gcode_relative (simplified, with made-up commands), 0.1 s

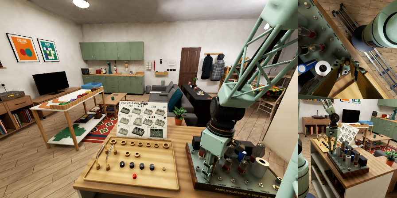R 330 -191 981, 0 0 -100, -36 93 0, 22. Base. Head -17 20. Camera 69 183 1485, 90 -27 -34, -29 -96 0

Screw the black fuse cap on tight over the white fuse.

G91 G1 X0.2 Y0.8 Z0.0 A-0.2 B0.0 C-3.0 S0.0
